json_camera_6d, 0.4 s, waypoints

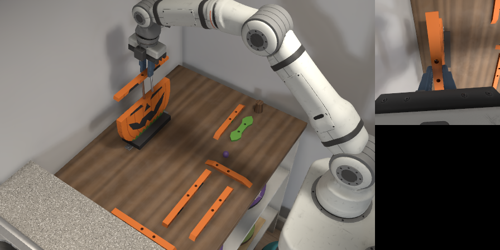R -129 -172 1411, -8 64 76, 82 48 -31, 19. Base. Camera 1168, 0 -68 -73
{"arm": {"position": [-0.129, -0.172, 1.411], "rotation": [0.571, -0.598, 0.563, 0.817, 0.484, -0.314], "gripper": 0.019}, "base": [0.000, 0.000, 0.000]}

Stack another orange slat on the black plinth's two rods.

{"arm": {"position": [-0.128, -0.164, 1.419], "rotation": [0.573, -0.595, 0.564, 0.816, 0.480, -0.322], "gripper": 0.009}, "base": [0.000, 0.000, 0.000]}
